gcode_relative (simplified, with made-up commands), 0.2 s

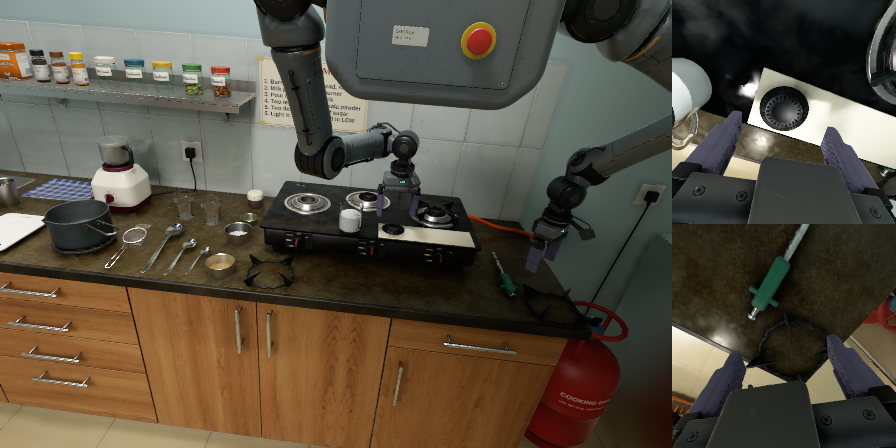R 253 -428 125, 0 0 -100, 69 -72 0, 94. L 367 -22 177, 0 0 -100, 17 -99 0, 92. Base. Camera -713 83 693, 88 6 -47, 10 -99 6

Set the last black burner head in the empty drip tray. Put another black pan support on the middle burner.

T1 G91 G1 X-38.2 Y-37.9 Z-10.0
T2 G91 G1 X-0.1 Y-0.4 Z0.1
